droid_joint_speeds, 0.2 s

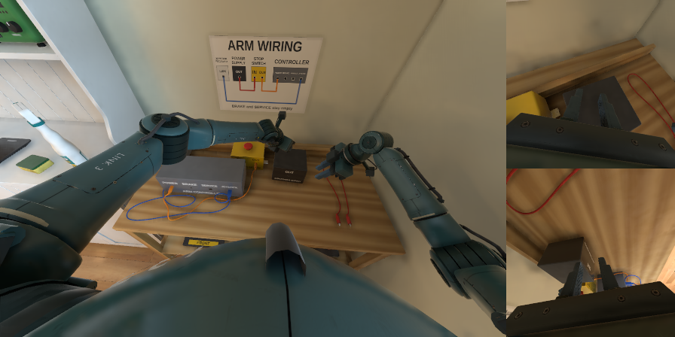R joints 37 30 -31 84 62 -83 119, 544 -179 133, 19 44 -88, -98 11 -16, 30. L joints 79 3 -108 49 -107 27 27, 674 -55 137, 57 -40 -72, -57 -82 0, 30. Torso joints 486. Base. Camera 107 11 611, 66 9 -75, 13 -99 0

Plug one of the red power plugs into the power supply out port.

[0.14, 0.05, -0.18, -0.15, 0.10, -0.25, -0.64, 0.73, -0.09, -0.05, 0.17, -0.32, 0.46, -0.01, -0.73, 0.73, 0.000, 0.000, 0.000, 0.00]
